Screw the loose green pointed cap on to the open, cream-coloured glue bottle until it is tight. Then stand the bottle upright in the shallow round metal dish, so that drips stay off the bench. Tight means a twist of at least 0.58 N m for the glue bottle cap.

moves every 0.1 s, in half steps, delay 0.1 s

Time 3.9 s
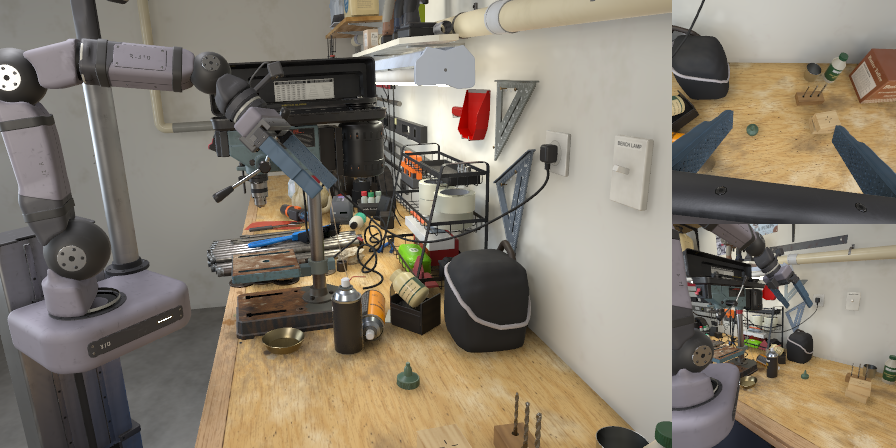C516 R492546475567572483485491402128e371494467

hold
R503504504504504499500
R505508509512512498500
R513518520524524499500
R519530532538538498500
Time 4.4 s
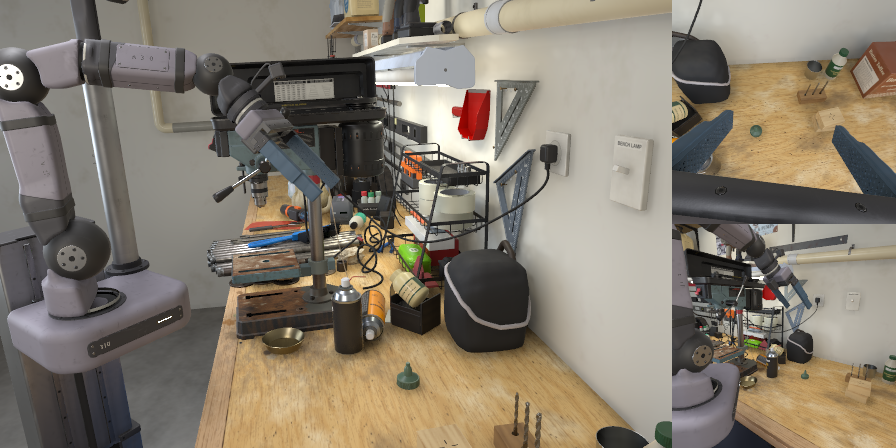C516 R493548476567572483478497402128e372493467

R526542541548552499500
R529546546556560498500
R532550550560566497500
R532552552560570497496
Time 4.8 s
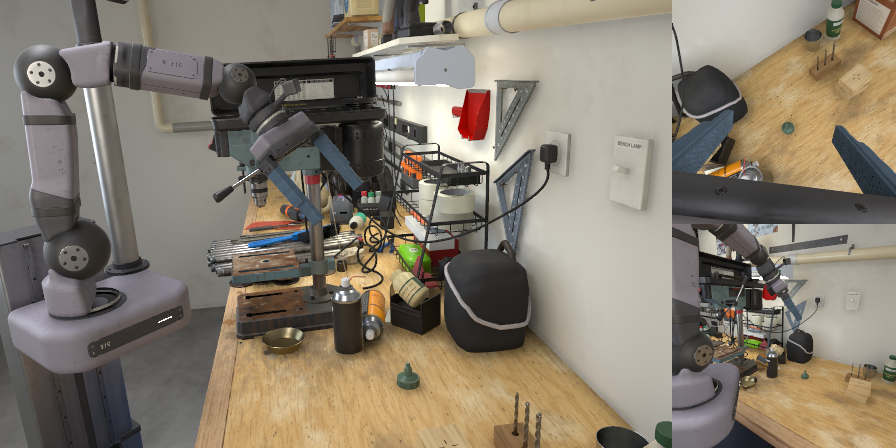C516 R499557485561578486443531424128e382493470

R532552554561572499500
R532552554561574501492
R532552554559574502500
R532552554557576502492
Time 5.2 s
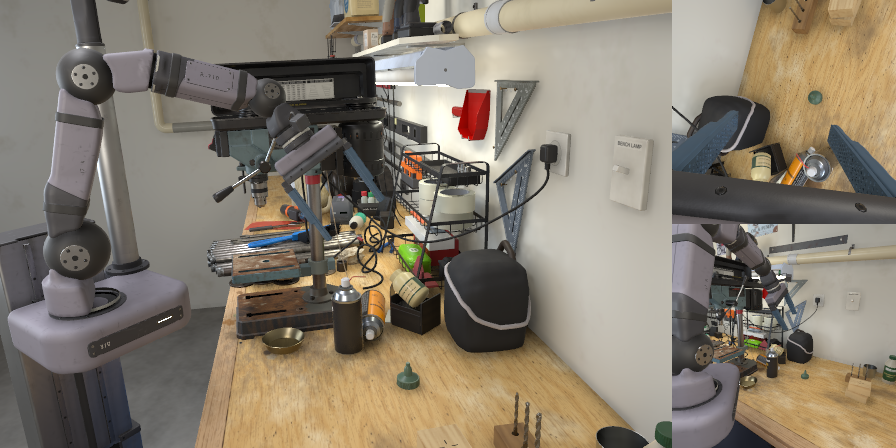C516 R506568497554584490416552484116e396495475

R532552556557576504500
R532552556555576504492
R530552554553576506500
R530550554553574506491
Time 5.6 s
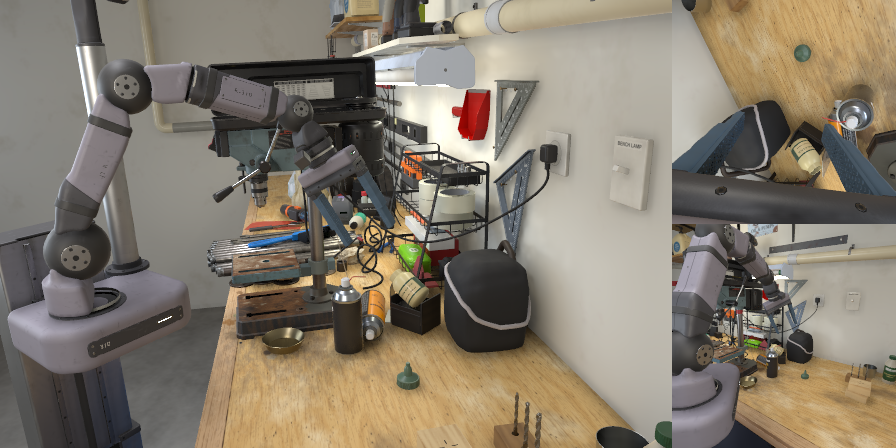C516 R513581510546589498429538559100e412501483

R530550554551574507500
R532550554552576509492
R532550556554578510500
R532550556552578513496
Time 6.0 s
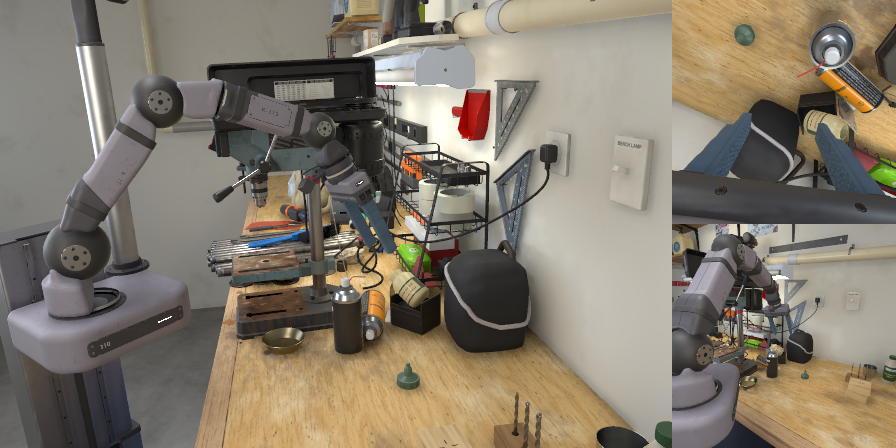C516 R520592522542591508474503597083e423508487

R530552556553578515500
R530552556553580515500
R528550553551580515500
R526550551549578517500
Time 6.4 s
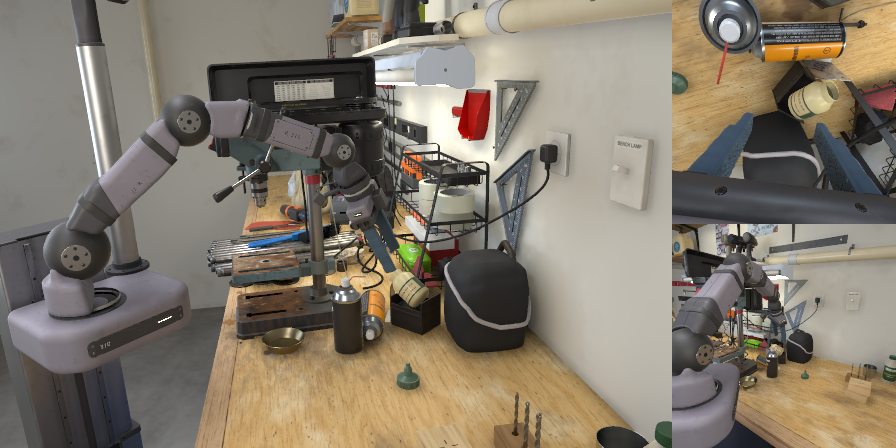C516 R526602533539590518527471592079e430515490

R523546547545572516500
R522542541541564516500
R517530532532550513500
R511520521522534509500
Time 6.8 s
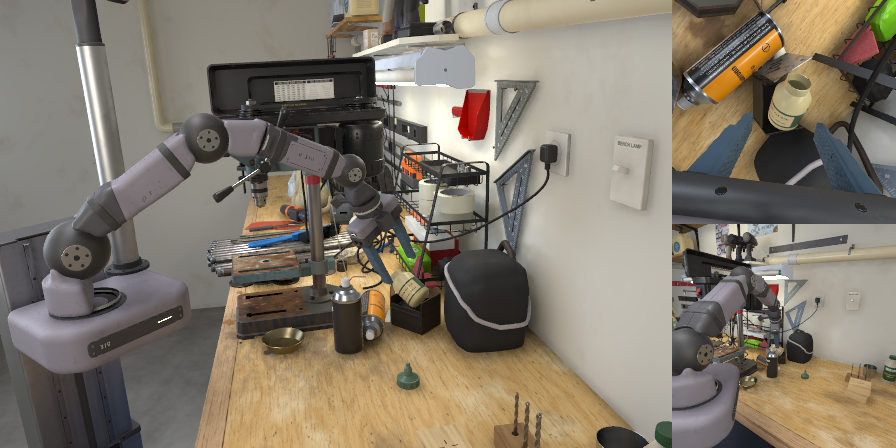C516 R531612542539588526571453553079e436524494

R506510511510518503500
R501504504
R500500500500500500500
R500498500
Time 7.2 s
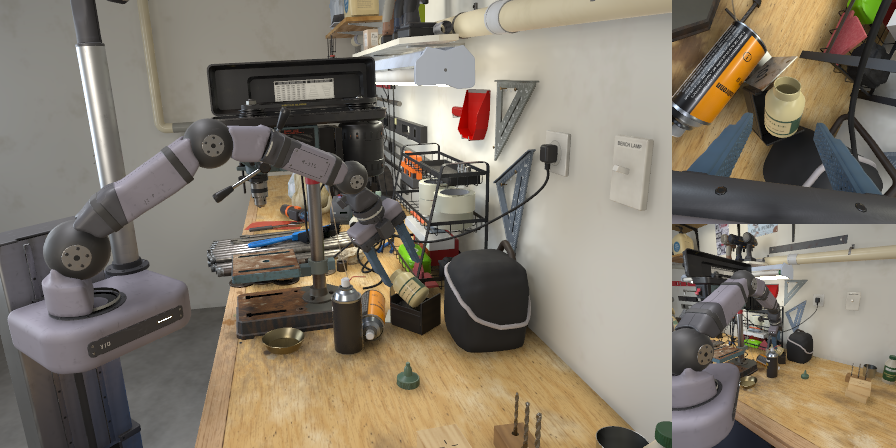C516 R532614545540588527577452541079e438527495

hold
R503506504500498500500
R507516507500496500496
R512530512500496500500
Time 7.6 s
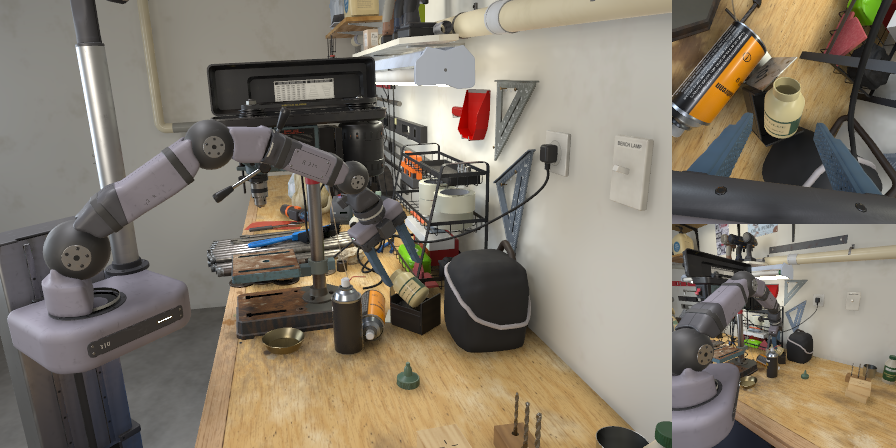C516 R532614545539588528577452542079e438527495

R518542516500496500495
R521546517
R520544515
R514534512
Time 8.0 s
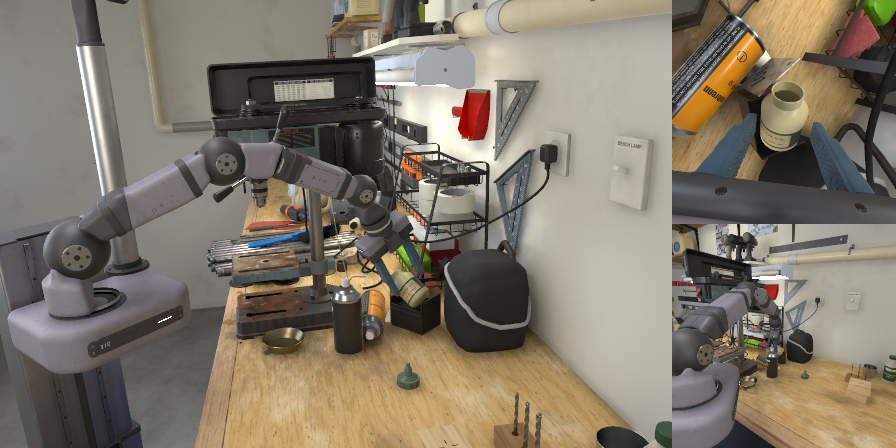C516 R537624549538588529576452544070e443538498

R509522509
R505510505
R502504502502498500497
R500500500502498500497
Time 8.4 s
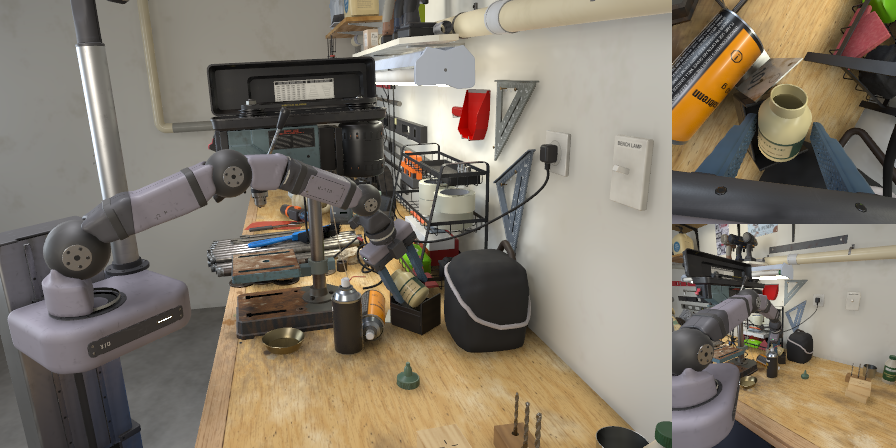C516 R538628550538588529576452544067e445542498

R500500498500500500500
hold
R500498502500500500495
hold
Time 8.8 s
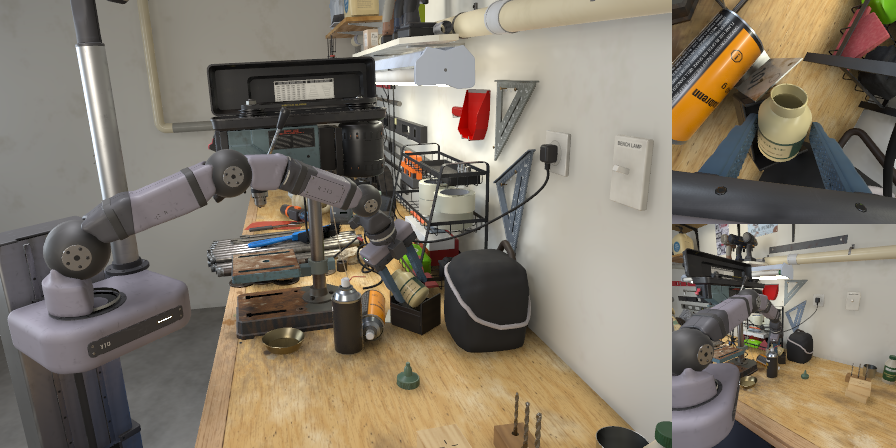C516 R538628550538588529576452544062e445542498

R500500500500500500495
hold
R500500500500500500495
hold
R500500500500500500495
R500500500500500500504
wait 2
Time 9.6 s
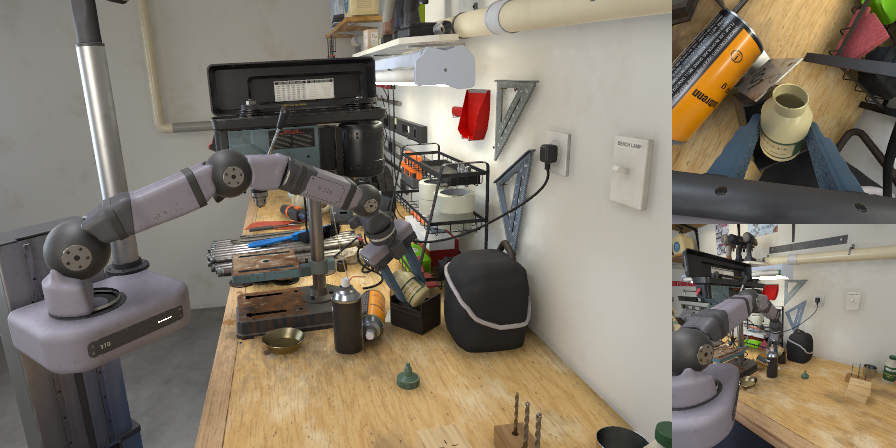C516 R538628550538588529576452544057e445542498

R498492498
R495482495
R491466491
R486456484502500500500
R487448468507502503500
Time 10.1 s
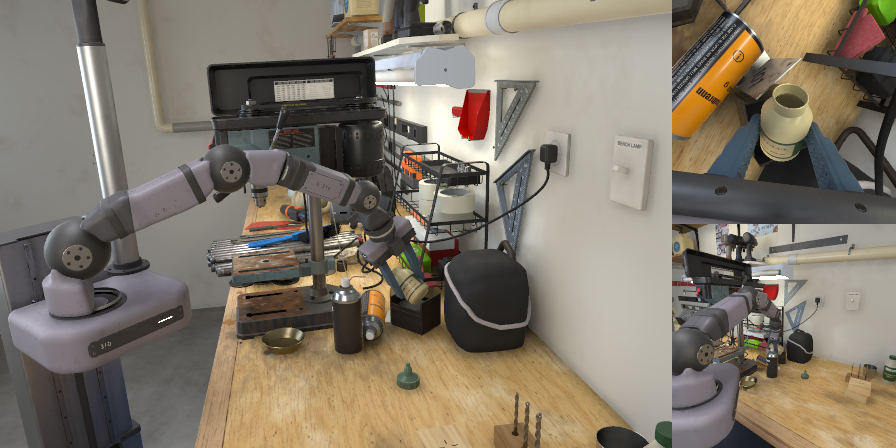C516 R537624549538588529576452544057e443538498

R491452451514504510500
R494464430520506515500
R494480414527508518500
R484500407531512522500
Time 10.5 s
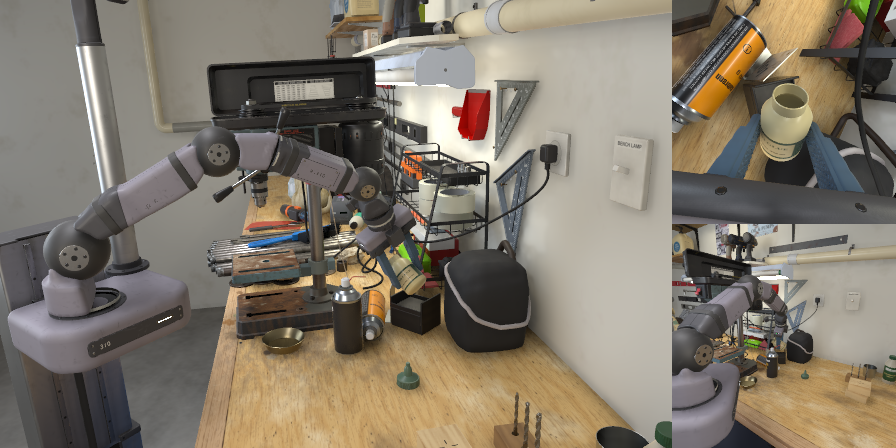C516 R534614536532586538581454536057e442528486

R476514406534514523500
R461528413534518523500
R450534422532520524500
R437534430530520524500
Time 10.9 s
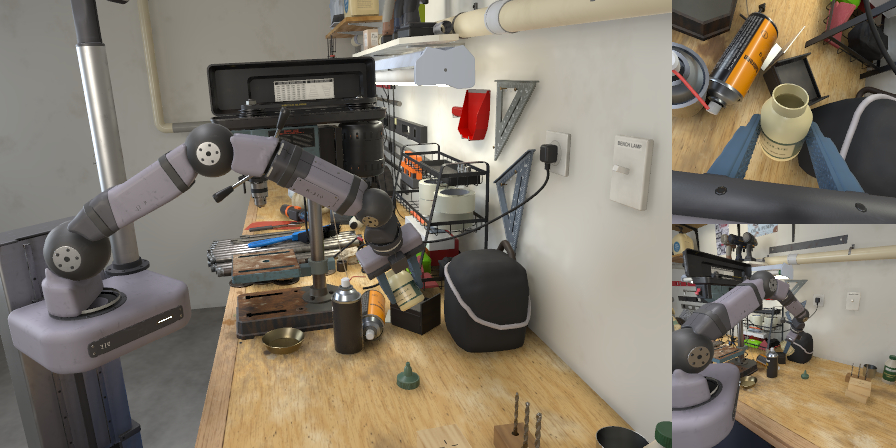C516 R528619517524579556591462515057e443527471

R430530435529518522500
R424530436529518522500
R420530437530516524500
R418528439527514522500
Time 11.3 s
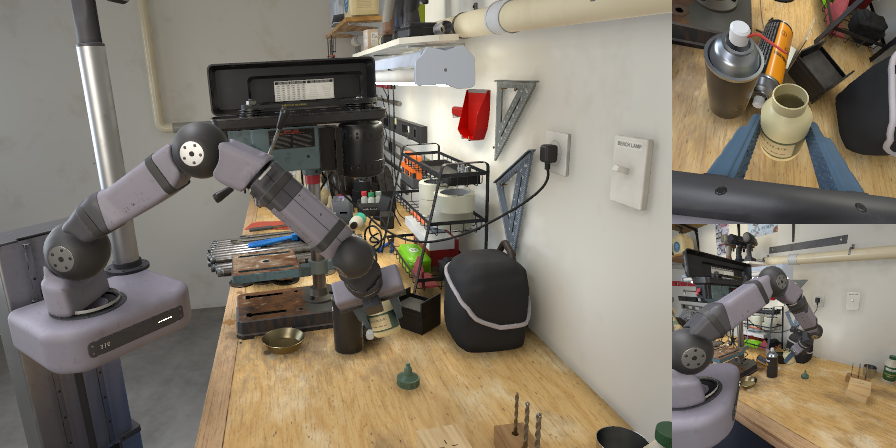C516 R515625504521570568597475497057e442526462

R419526443527514522500
R426526450525512521500
R435528457523508517500
R451530469516506512500
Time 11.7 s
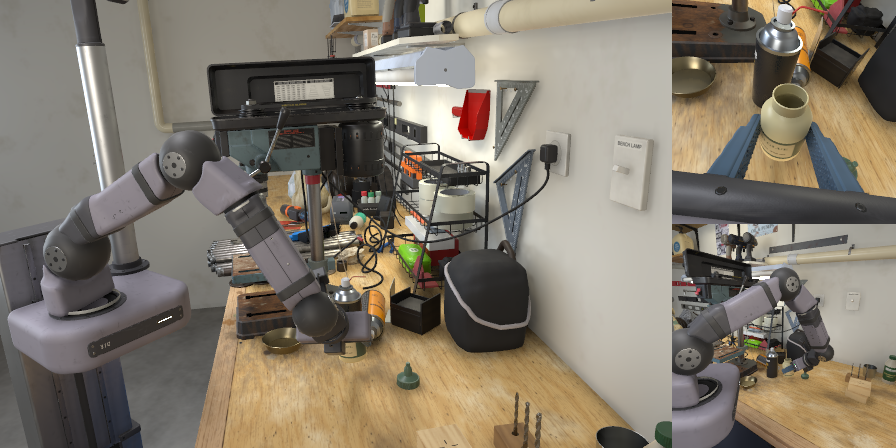C516 R497632490518557580598494482057e441531446

R469530478509504509500
R484522490
R495514497
R500508500500500500500
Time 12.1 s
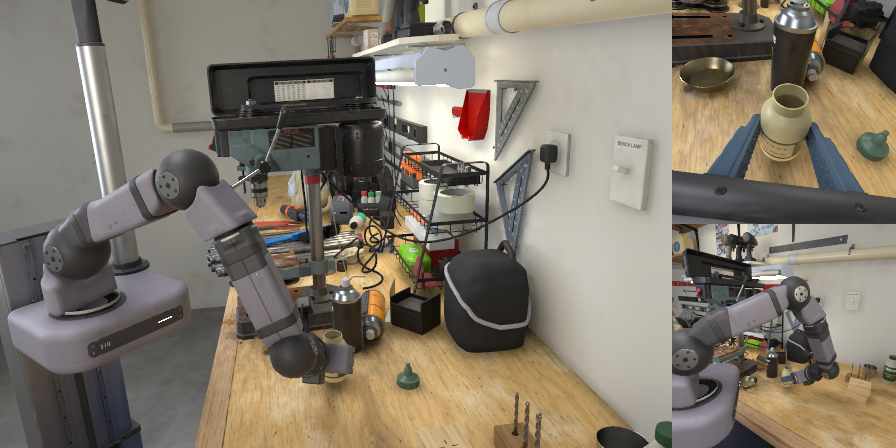C516 R491637486517552583598501479057e442534442

hold
hold
hold
R500498500498500498500
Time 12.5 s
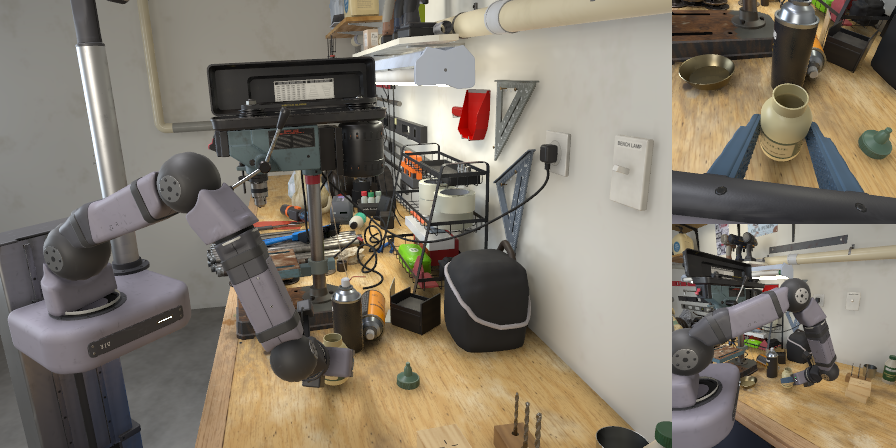C516 R491638486517552583598501479057e442535442

R500500498492500499500
R500502498492500499500
R498504498
R500506498
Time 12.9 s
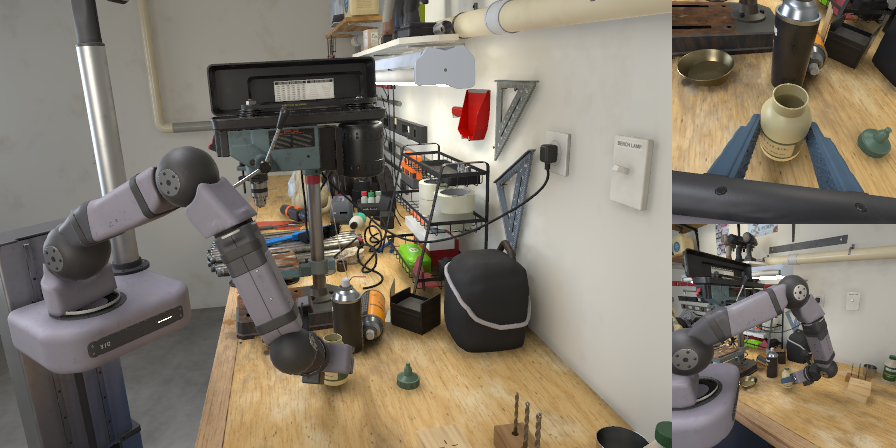C516 R491639486518556581598499479057e442533443

R500506498500500500500
R500506500
R498506502
R500506500
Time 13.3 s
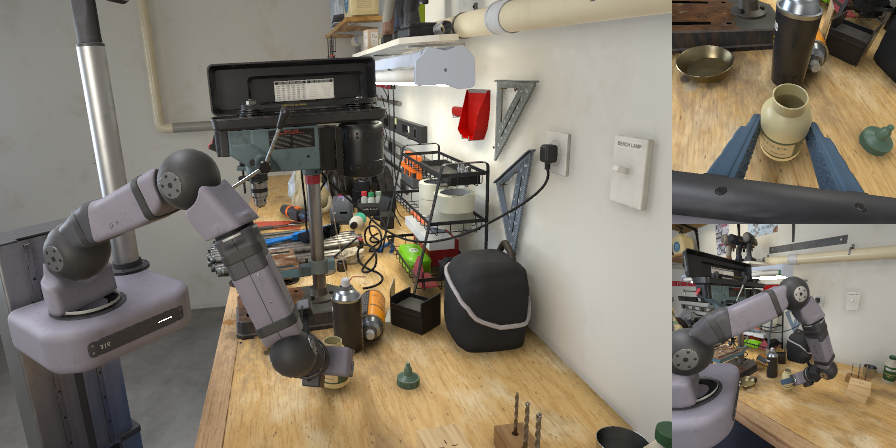C516 R491640486518556581598499479057e442534443

R500506500
R500506498
R500504500
R500498500500500500500
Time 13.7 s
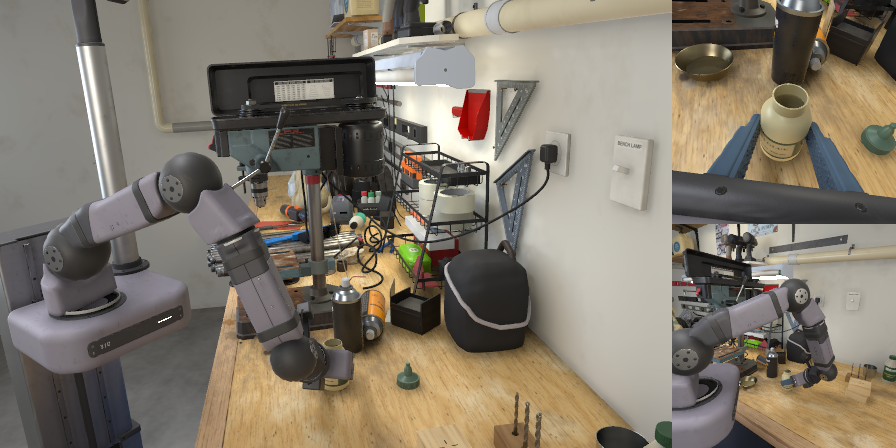C516 R491641486518556581598499479057e443536443

hold
hold
hold
hold
hold
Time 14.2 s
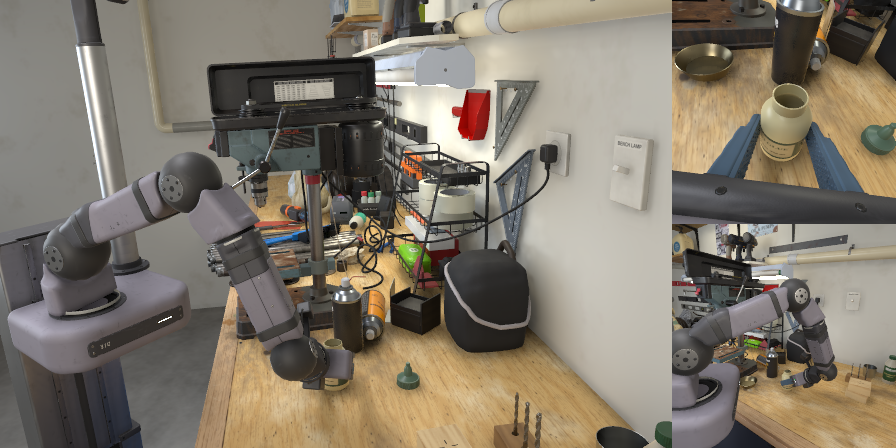C516 R491641486518556581598499479057e443535443

R500500500500500500527
hold
hold
hold
hold
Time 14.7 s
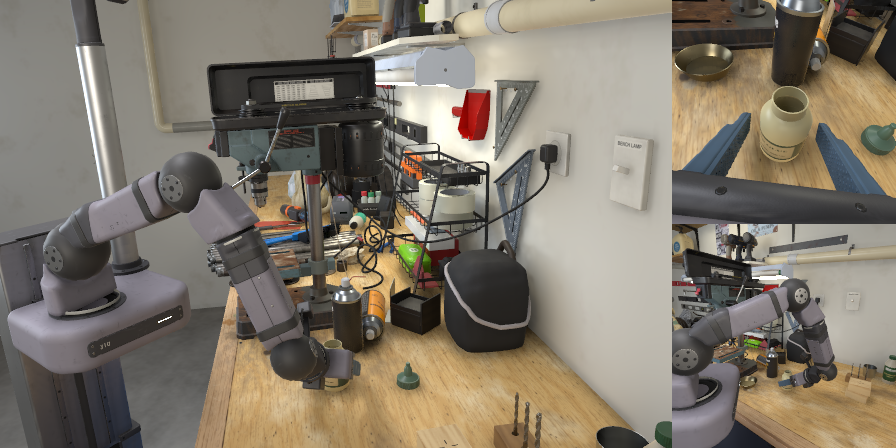C516 R491641486518556581598499479084e443535443

hold
R499498492495494495500
R502492486490484489500
R506486475481468481500
R509484466474454472500
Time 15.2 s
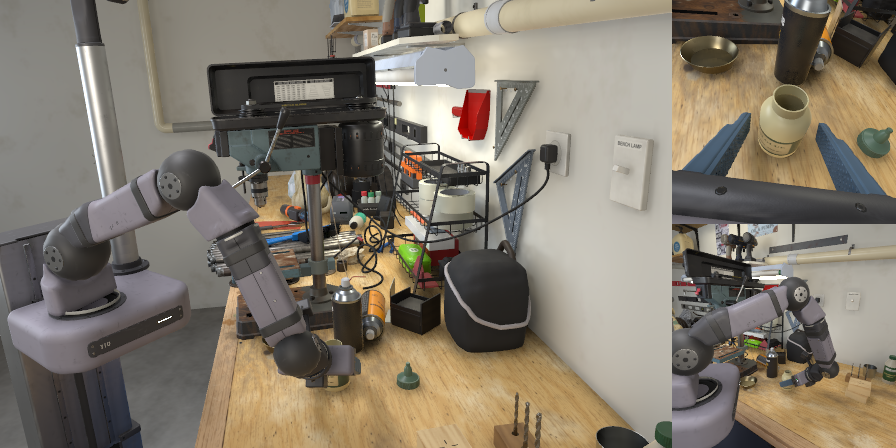C516 R491640484514559579599493488084e442534443

R517484463469444464500
R526486468468436462496
R533492479466432460500
R541498492466430462495
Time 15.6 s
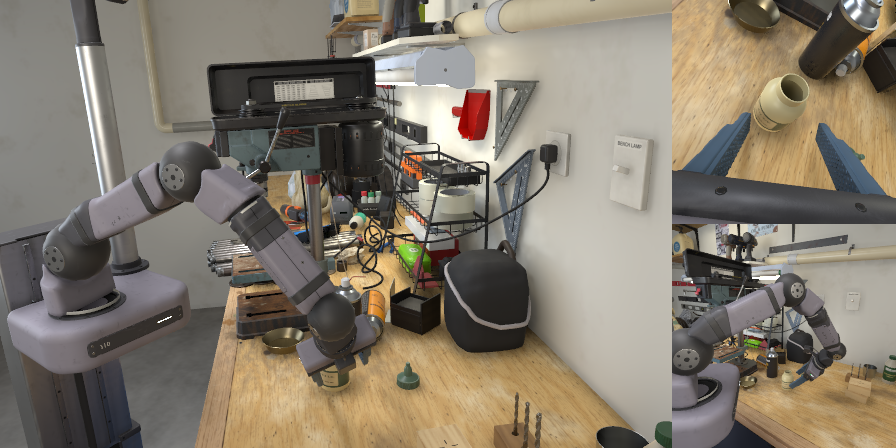C516 R496637476499577564585467541080e443532449

R551502505466428462495
R557506514467428464500
R559504520467430466495
R562502521465430469500
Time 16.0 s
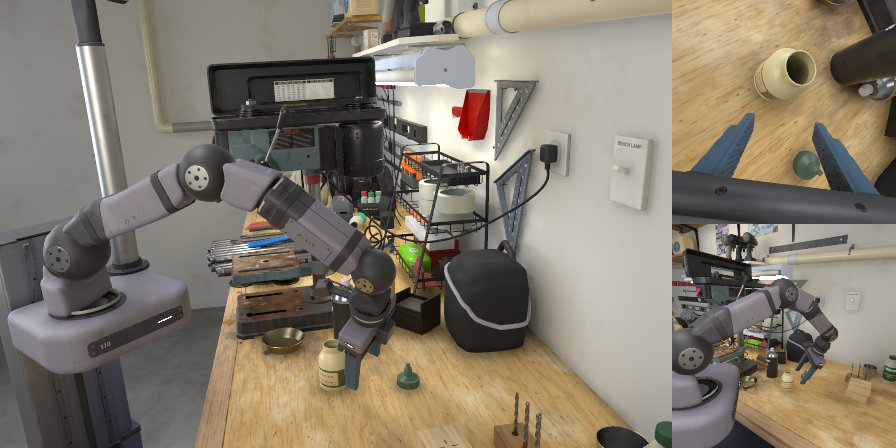C516 R506637478493590543546465581070e446534456

R564502523466432473496
R566502523466434475500
R563500519467438479500
R555498516469448482500
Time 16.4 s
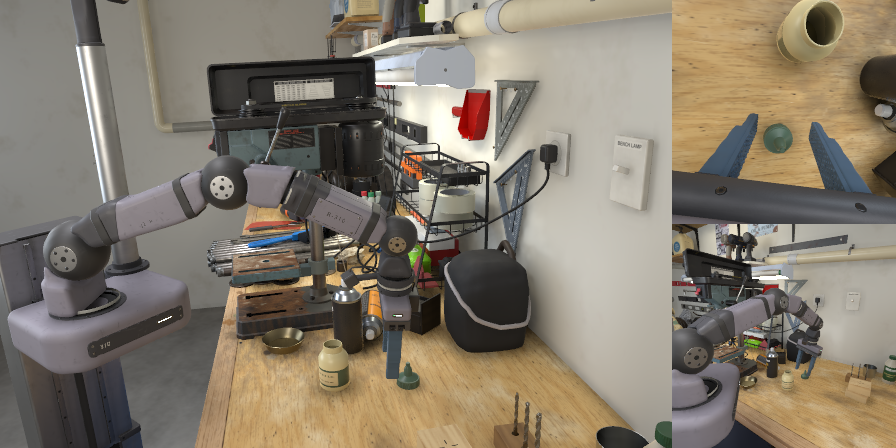C516 R522637483497599512487488598066e451543472

R538500511478464487500
R523500507487478492500
R512500502495490495500
hold
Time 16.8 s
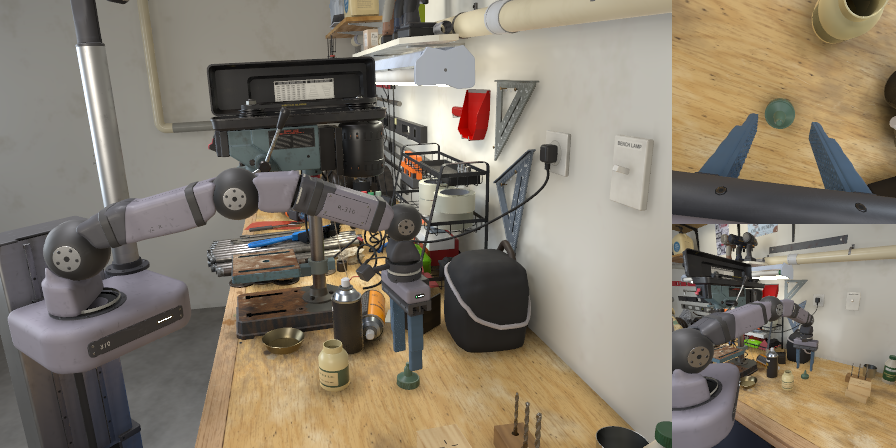C516 R528637485502600500468500595066e452547477

R500500500500500500500
R500500500
R500500500
hold
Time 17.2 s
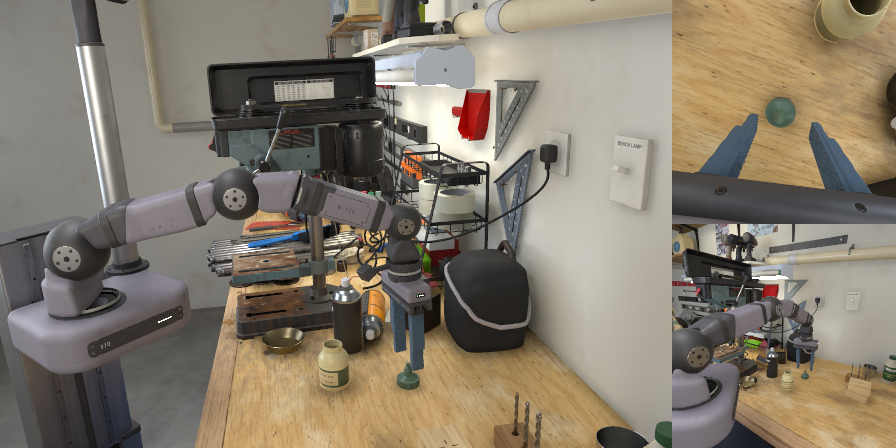C516 R528637485503600500468501595066e452548477

R500508498
R499518496500500502500
R499534494501500504500
R501542494499502504495
R501542496
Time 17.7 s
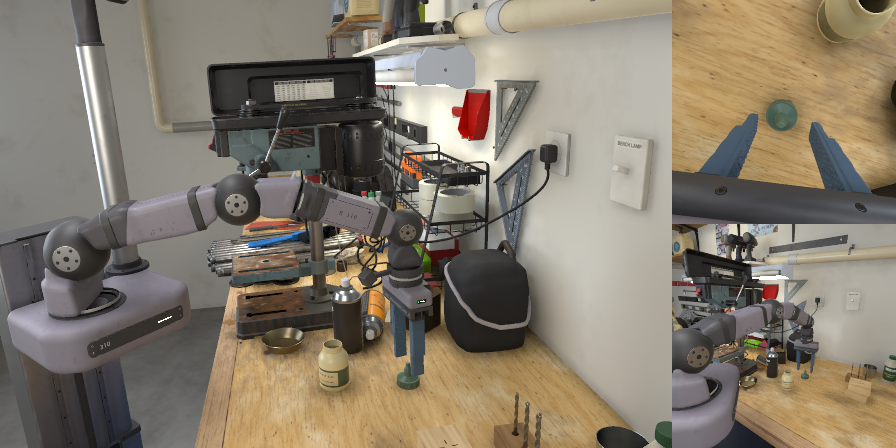C516 R528641484501600500468500595066e453551476

R502534500500500500497
R500522500
R500514500
hold
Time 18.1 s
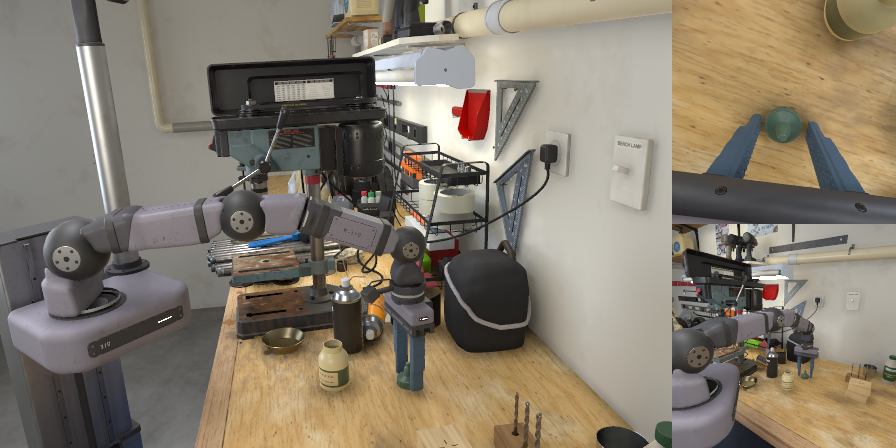C516 R528649484500600500468500595058e454558476

hold
hold
R500500500500500500497
R500500500500500500460
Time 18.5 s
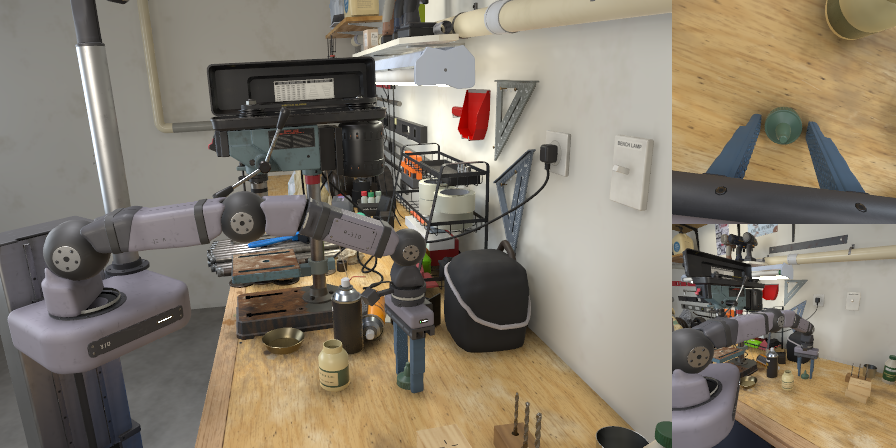C516 R528649484500600500468500595058e455558476

R500500500500500500460
R500500500500500500490
R500500500500500500490
R500500500500500500490
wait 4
R498494500500496500500
R494484499500490502500
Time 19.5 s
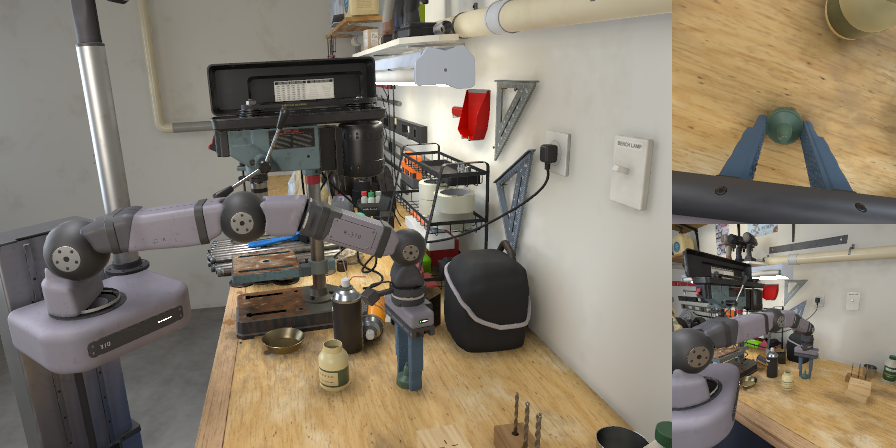C516 R528649484500600500468500595043e455558476

R482468501500474502500
R470454502500454502500
R458442504500432502500
R446438504500416502500
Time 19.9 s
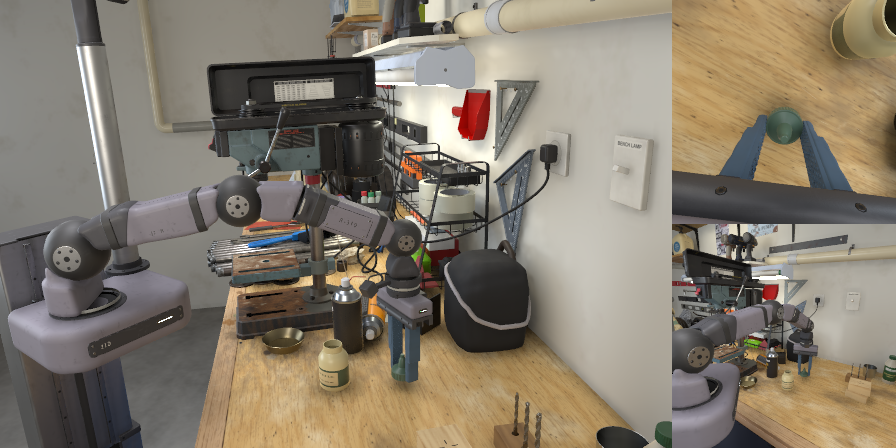C516 R525643484499600500450500587043e453548476

R440436503502406502500
R436436503502402502500
R432444504500402502500
R430454504500404502500
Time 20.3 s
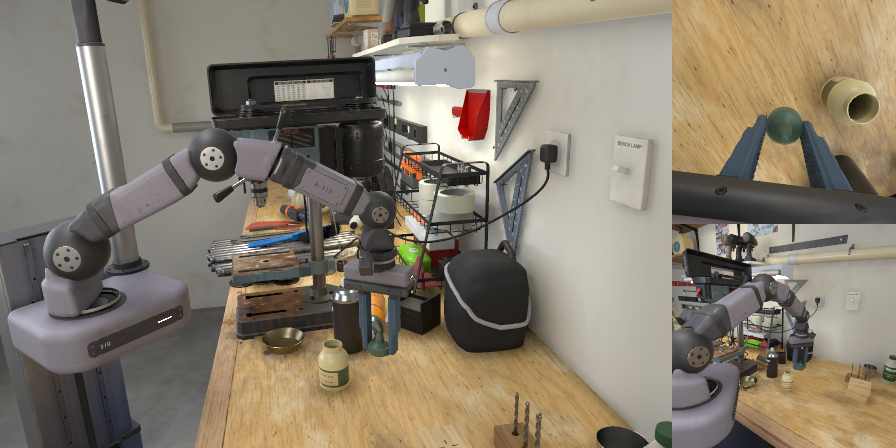C516 R512629485499600501407499536043e443527476

R428468502500408500500
R430482502500414500500
R441496500500430500500
R458506500500448500500
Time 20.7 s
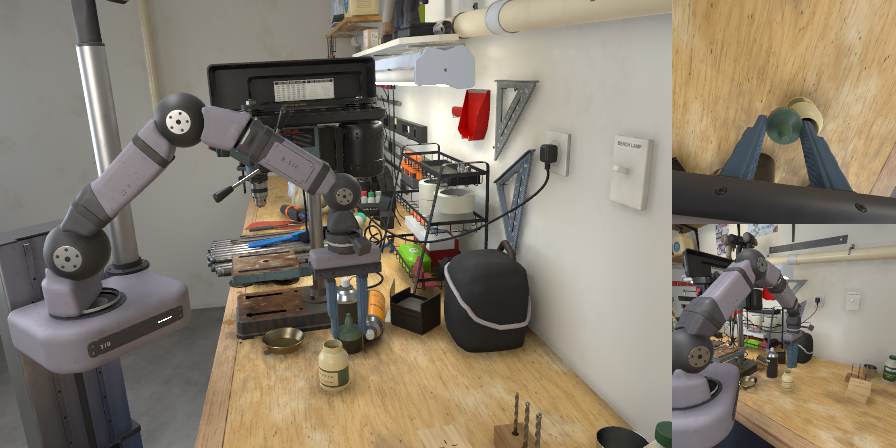C516 R495622485500600500407500463043e429511476

R478512499500472500500
R492510499500490502500
R498506500
R500502500500500500500
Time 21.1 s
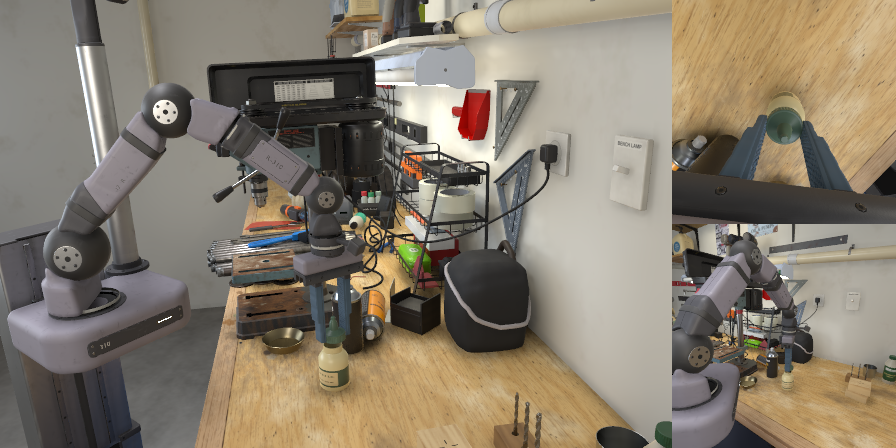C516 R491623485500600500416500446043e428510476

hold
hold
R498500502
R496500503
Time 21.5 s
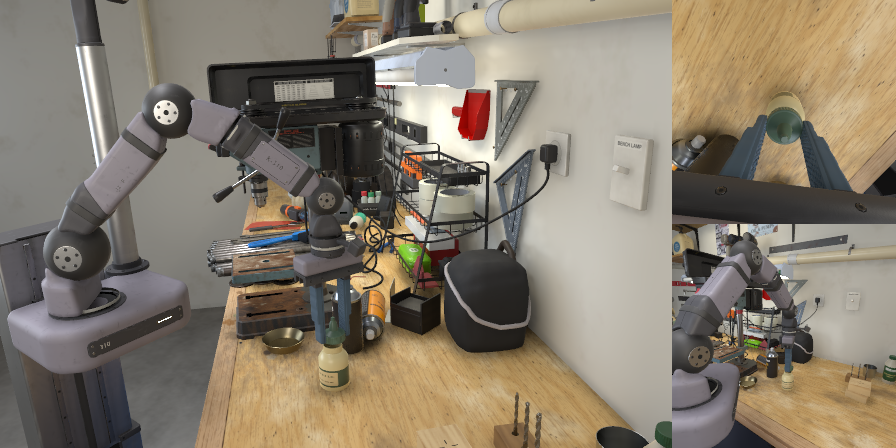C516 R491624485500600500416500446043e428510476

R494504503
R496508503
R500510502
R502512500
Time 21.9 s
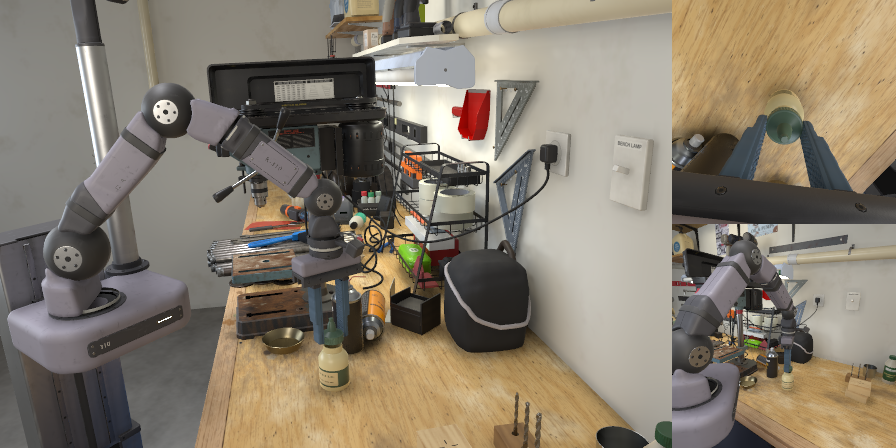C516 R490625486500600500416500446043e428510477

R500510500
R500508500
R500506500
R500506500
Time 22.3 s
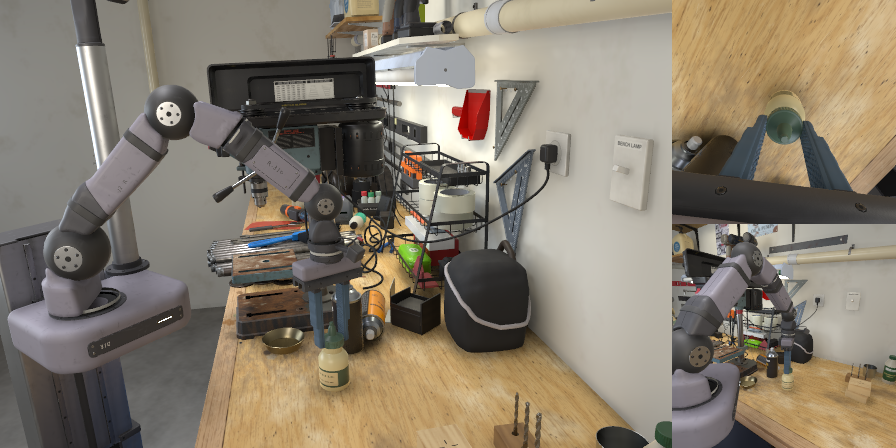C516 R490627486500600500416500446043e429511477

R500508500
R500508500
R500506500
R500506500
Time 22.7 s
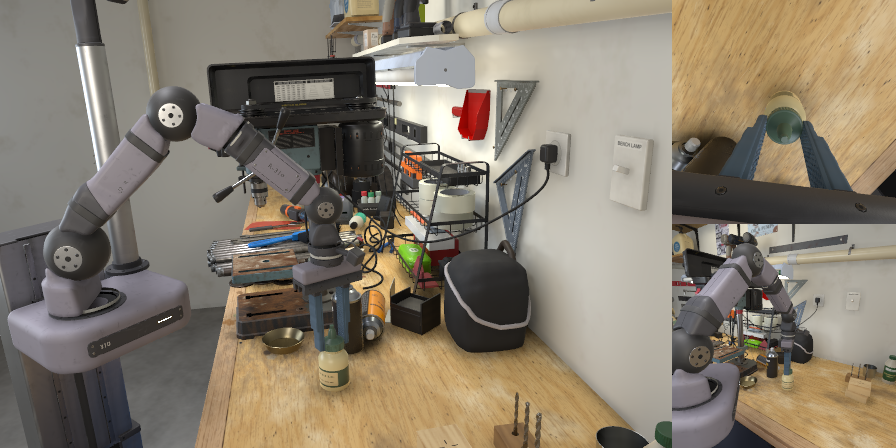C516 R490628486500600500416500446043e430512477

R500508500
R500500500
hold
hold
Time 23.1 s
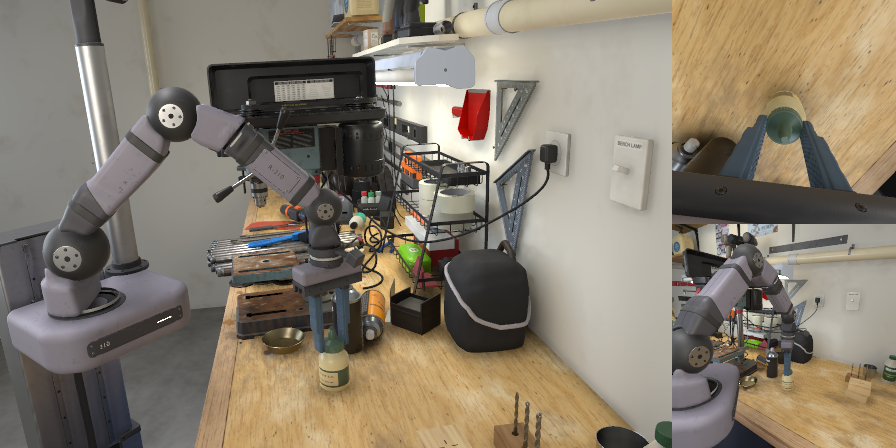C516 R490629486500600500416500446043e430512477

hold
hold
hold
R500504500500522500500
R500510500500550500500
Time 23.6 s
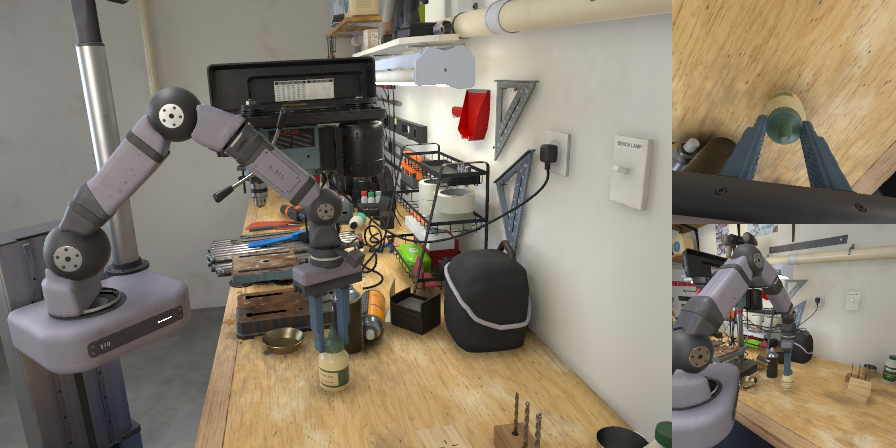C516 R490629486500600500415500448043e430512477

R500512500500578500500
R500514498500600500500
R498516498500612500500
R498516498500614500500
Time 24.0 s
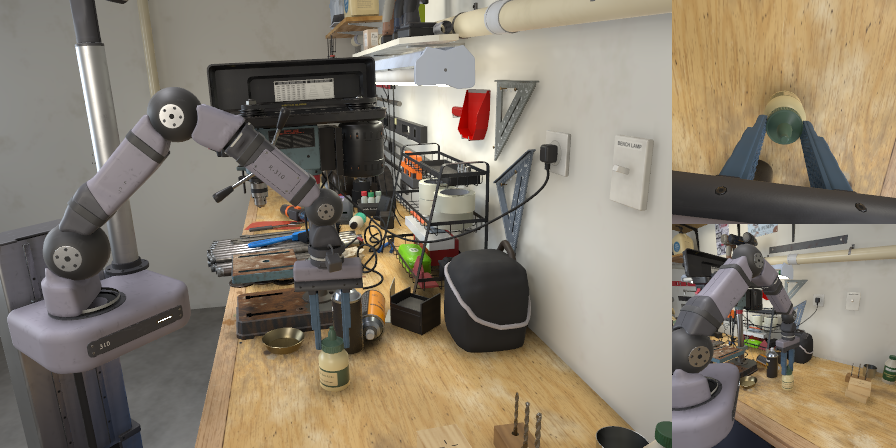C516 R491629486501600500400501507043e430512477

R496516499500614502500
R496516499500614502500
R494516501500614502500
R492516501500612502500
